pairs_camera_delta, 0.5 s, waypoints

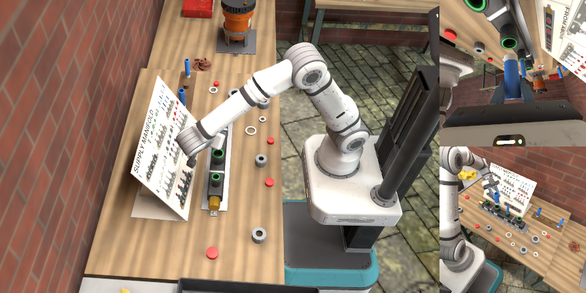R -6 -44 1417, 34 -13 93, -89 -36 27, 30. Base. Camera 1276, 1 -63 -78

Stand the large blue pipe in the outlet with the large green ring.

position x=+1 y=+17 z=+22 rotation rx=-0.2 ry=+0.3 rz=-0.2 grip=-9 | base forward=+0 left=+0 turn_left=+0.0
